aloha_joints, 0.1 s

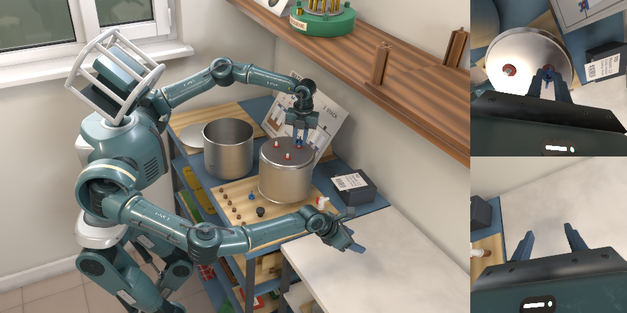R joints 83 28 -86 56 -107 38 15, 754 -182 134, 72 25 -64, 33 -94 0, 60. L joints 116 20 -126 52 -55 87 99, 605 221 217, 0 1 -100, 97 -24 -1, 23. Torso joints 381. Base. Camera 451 -1111 1108, -5 81 -59, 100 6 0
[2.016, 0.349, -2.195, 0.900, -0.968, 1.511, 1.721, 0.21, 1.451, 0.492, -1.499, 0.984, -1.860, 0.670, 0.254, 0.55, 0.381, 0.000, 0.000, 0.000]

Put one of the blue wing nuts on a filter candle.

[2.006, 0.352, -2.197, 0.910, -0.971, 1.498, 1.724, 0.11, 1.451, 0.492, -1.499, 0.985, -1.860, 0.670, 0.255, 0.55, 0.381, 0.000, 0.000, 0.000]
